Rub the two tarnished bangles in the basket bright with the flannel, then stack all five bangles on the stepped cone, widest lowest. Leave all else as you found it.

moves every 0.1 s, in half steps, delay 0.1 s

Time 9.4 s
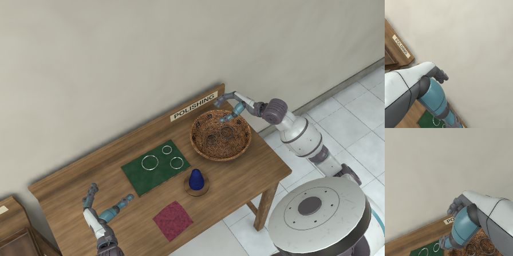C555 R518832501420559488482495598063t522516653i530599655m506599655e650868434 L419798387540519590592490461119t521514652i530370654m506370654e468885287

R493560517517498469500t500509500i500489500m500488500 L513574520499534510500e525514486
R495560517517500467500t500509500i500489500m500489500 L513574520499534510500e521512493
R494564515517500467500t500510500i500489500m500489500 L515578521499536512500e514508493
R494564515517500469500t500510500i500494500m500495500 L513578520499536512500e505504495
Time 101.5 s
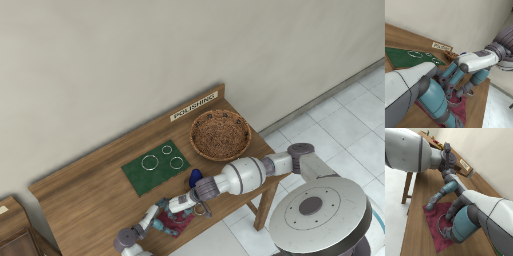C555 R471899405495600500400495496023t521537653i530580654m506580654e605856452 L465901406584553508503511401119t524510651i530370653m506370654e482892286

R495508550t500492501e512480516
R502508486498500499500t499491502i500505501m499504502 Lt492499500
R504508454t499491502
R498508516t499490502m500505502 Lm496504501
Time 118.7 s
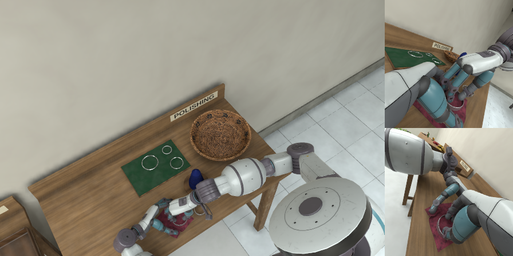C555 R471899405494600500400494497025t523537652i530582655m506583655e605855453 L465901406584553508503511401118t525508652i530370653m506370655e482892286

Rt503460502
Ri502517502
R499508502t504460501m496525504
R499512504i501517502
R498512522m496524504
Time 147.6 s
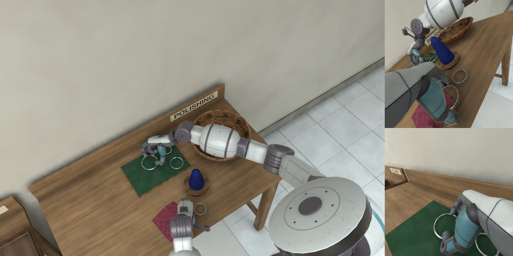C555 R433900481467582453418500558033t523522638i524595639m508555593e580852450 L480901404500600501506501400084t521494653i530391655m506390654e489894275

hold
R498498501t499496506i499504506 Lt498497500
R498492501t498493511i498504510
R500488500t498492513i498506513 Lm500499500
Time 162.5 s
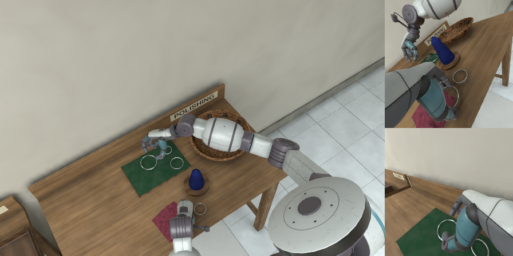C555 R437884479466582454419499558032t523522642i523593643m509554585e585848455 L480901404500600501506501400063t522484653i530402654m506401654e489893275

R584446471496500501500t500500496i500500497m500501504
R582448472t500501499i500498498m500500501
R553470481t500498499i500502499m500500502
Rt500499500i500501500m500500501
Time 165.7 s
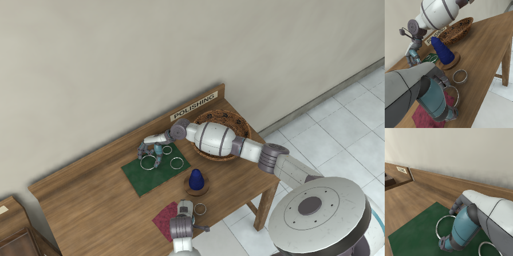C555 R430899480471582450414502552048t522512653i522606654m509554593e574849450 L480901404500600501506501400063t522485653i530402655m505401654e489894275

R502504501t500507500
R502508501t500504500i500495500m500500496
R500510500t500503500i500496500m500500496
R500512500m500500496
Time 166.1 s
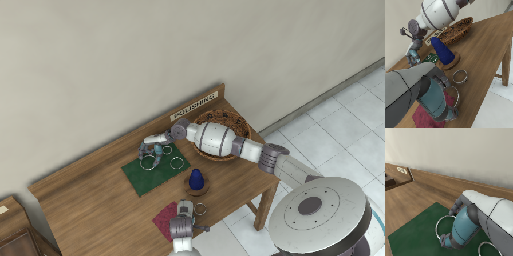C555 R430899480471582450414501552039t522518653i522599655m509554589e574849449 L480901404500600501506501400063t522484653i530402655m505401654e489893275

R501514498m500500496
Rm500500496
R501516498m500500496
Rm500500496
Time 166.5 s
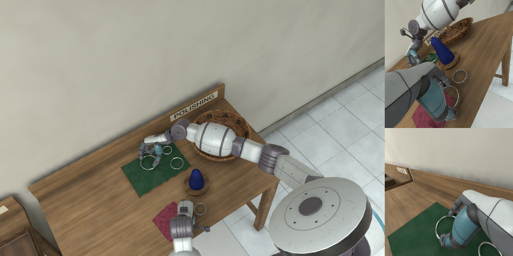C555 R430899480471582450414501552038t523518653i522599655m509554583e574849449 L480901403500600501506501400063t522484653i530402655m505401654e489893275

hold
R501516498m500501498
hold
Rm500502498
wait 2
R502510499t499501500i500498500m500500501
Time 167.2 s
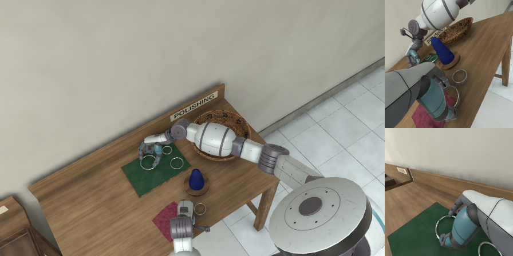C555 R430899480471582450414501552039t523518653i522599655m509556578e574849449 L480901403500600501506501400063t522484653i530402655m505401654e489894275

R502502499t498497500i499502500m500499506e506494508
R502500499t498493500i499505500m500500509
R501498498t498491500i499506500m500499513
Rt499492500i499507500
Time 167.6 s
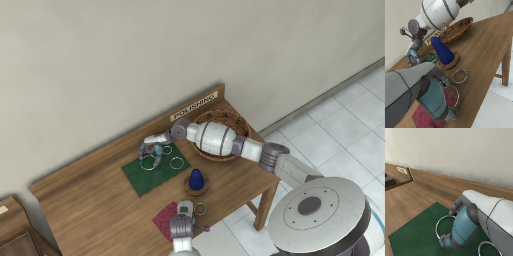C555 R431899480471582450414501552044t522515653i522601655m509555585e574849450 L480901404500600501506501400063t522485653i530402655m505401654e489894275

R500498500t499497500i499505500
Rt500501500i500498498
Rt500505497i500497498
Rt501507499i501496500m500500499
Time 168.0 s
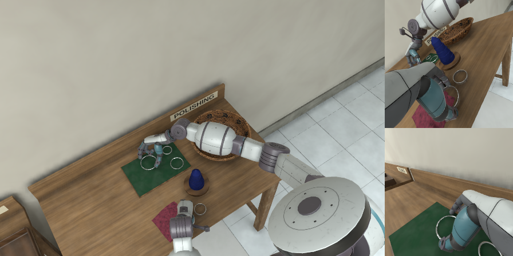C555 R431898480471582450414502552049t521510653i521605654m509555593e575849450 L480901404500600501506501400063t522485653i530402655m505401654e489894275

Rt500501499i500498498m500499500
Rt500501500i500498500
Rt500502501i500495499m500500498
Rt500506501i500494500m500499496
R500502500t500505501
R500504500m500500496
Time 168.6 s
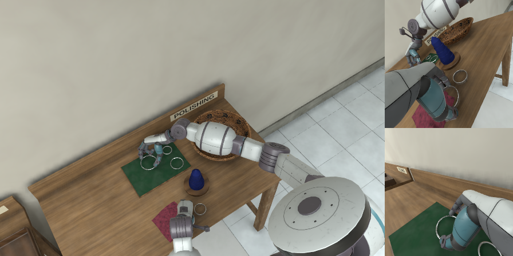C555 R431898480471582450414502552040t522517652i522598653m509554591e575849451 L480901404500600501506501400063t522485653i530402655m505401654e489894275

Rm500500496
Rm500500496
Rm500500496
Rm500500496
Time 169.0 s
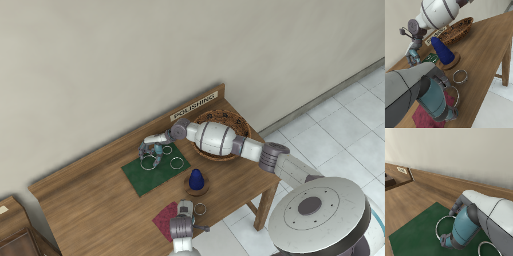C555 R431898480471582450414501552037t522518653i522597652m509554586e574849450 L480901404500600501506501400063t522485653i530402655m505401654e489894275

Rm500500496
R500502500m500500496
Rm500501497
R500504500
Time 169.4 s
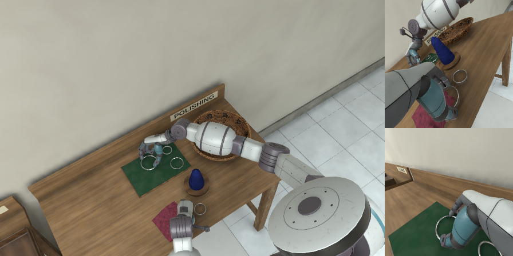C555 R431899480471582450414502552037t522518653i522597652m509554580e574849450 L480901404500600501506501400063t522485653i530402655m505401654e489894275

R500508500m500502499
hold
R500510500
R500512500
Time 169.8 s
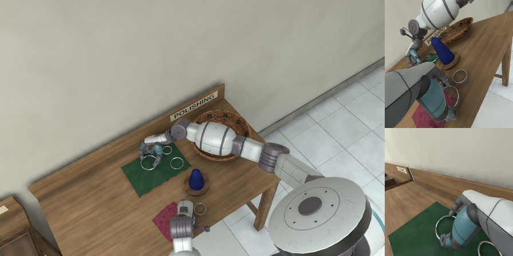C555 R431899480471582450414502551038t523518653i522597652m509556579e574849450 L480901403500600501506501400063t522485653i530402655m505401654e489894275

R501514498t498502500
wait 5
R501510498
R501508498
R499504498
R499502498
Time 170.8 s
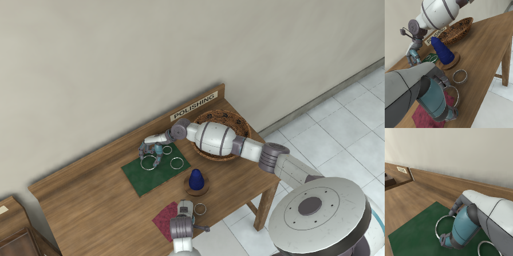C555 R431899480472582450414502551038t523518653i522597652m509556579e574849450 L480901403500600501506501400063t522485653i530402655m505401654e489894275

R500498500
R500496500
R500494500t498501500i501498500
R500490500
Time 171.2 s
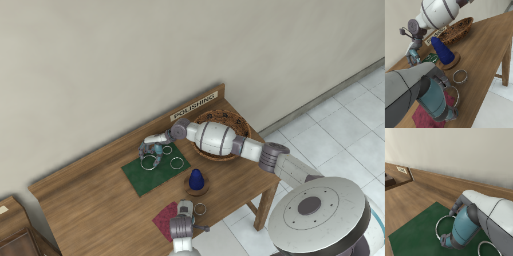C555 R431898480472582450414502552038t521518653i522597652m509556579e574849450 L480901404500600501506501400063t522485653i530402655m505401654e489894275

R500486500
R500484500t500502500
R500484500t501502500
R500482500
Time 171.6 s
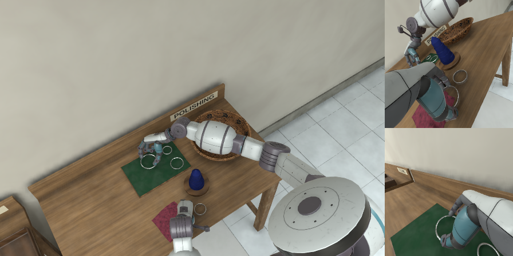C555 R431895480471582450414502552038t520518653i522597653m509556579e575848451 L480901404500600501506501400063t522485653i530402655m505401654e489894275

R500480500
R500482500
R500488500
hold
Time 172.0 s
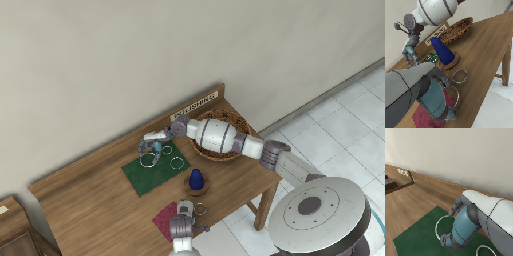C555 R431891480471582450414502552038t521518653i522597653m509556579e575847452 L480901404500600501506501400063t522485653i530402655m505401654e489894275

hold
hold
Rt501502500
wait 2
R500512500
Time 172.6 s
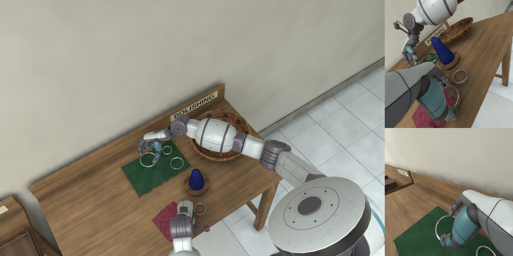C555 R431891480471582450414502552038t521518653i522597653m509556579e576847452 L480901404500600501506501400063t522485653i530402655m505401654e489894275

R500520500
R500526500
R500524500
R500522500
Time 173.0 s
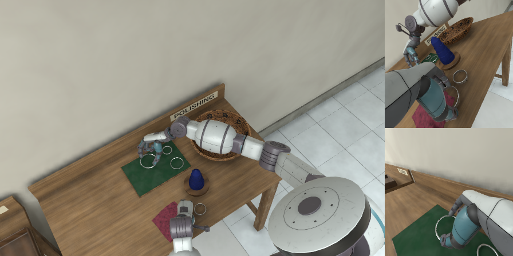C555 R431895480472582450414502552038t521518653i522597653m509556579e575848451 L480901404500600501506501400063t522485653i530402655m505401654e489894275

R500516500
R500510500
R501508498i500499500
Rt500501500
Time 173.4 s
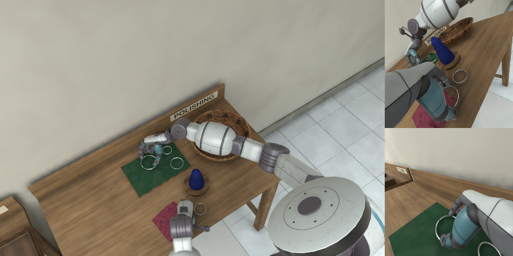C555 R431898480471582450414502552038t521518653i522597653m509556579e574849450 L480901404500600501506501400063t522485653i530402655m505401654e489894275

Rt500499500i500500501
Ri500501502
Rt500498500
Ri500502501
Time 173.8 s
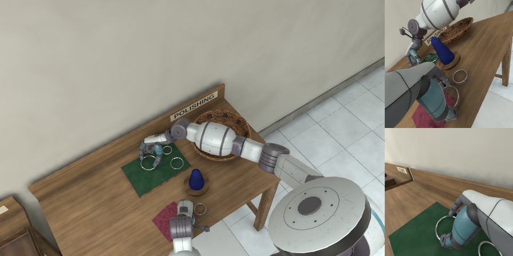C555 R431899480471582450414502552039t521518653i522597654m509556579e574849450 L480901404500600501506501400063t522485653i530402655m505401654e489894275

Rt500496501i500503501
Rt500496501
Rt499496500
hold
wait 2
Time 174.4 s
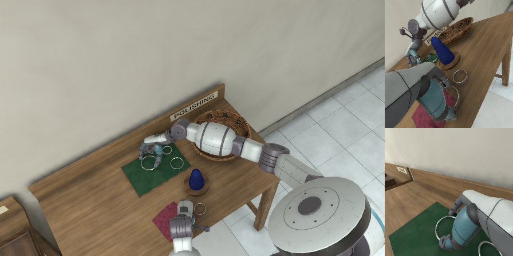C555 R431899480471582450414502552046t521513653i522601655m509556579e574849450 L480901404500600501506501400063t522484653i530402655m505401654e489894275

Rt500501500
hold
hold
hold
hold
hold
hold
hold
hold
hold
Ri500500499
hold
hold
hold
Ri500500501
Rt500501500
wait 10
Ri500500499
hold
hold
Ri500501500
hold
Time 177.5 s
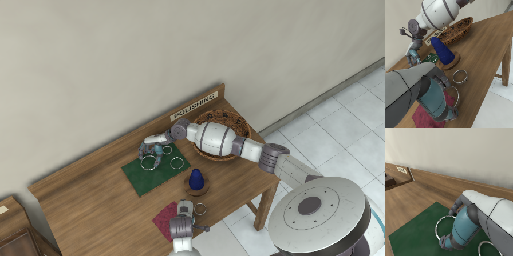C555 R431899480471582450414502552045t521513653i522602655m509556579e574849450 L480901404500600501506501400063t522485653i530402655m505401654e489894275

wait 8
R502498501
R504498499
Rt500499500i500501500m500499502
Rt500497500i499503500m500499507
Rt500496500i499505500m500498509
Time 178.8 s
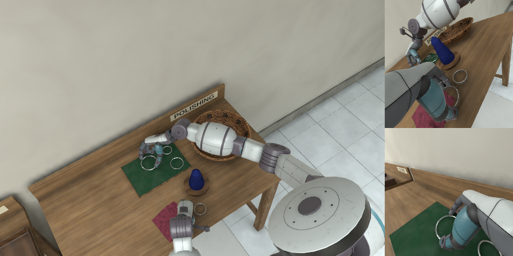C555 R431898479471582450414502552046t521513653i522603655m509555581e575849450 L480901404500600501506501400063t522484653i530402655m505401654e489894275

Rt500500498i499500497m500499512
Rt501503499i500497500m500500508
Rt501507500i501493500m500501502
Rt500501498i500499498m500501501
